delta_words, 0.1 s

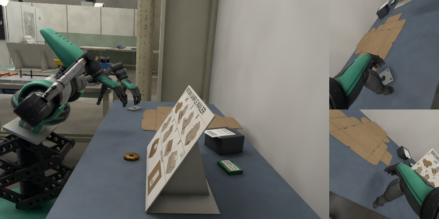R -225 297 1184, 0 100 0, 100 0 5, 96, tips 15 -12 123, 21 106 124, 4 106 125, -13 107 122, -28 104 102. L -190 376 1561, 4 100 -2, -85 4 53, 78, tips 15 -1 124, 21 -93 125, 4 -94 125, -12 -94 122, -28 -95 107. Base. Camera 1232, 1 26 97, 100 -6 0

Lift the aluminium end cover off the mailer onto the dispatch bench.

R right 0 L right 15 up 5 away 18 tipaway 0 close 1t500500500m500500500r500500500 B500500500
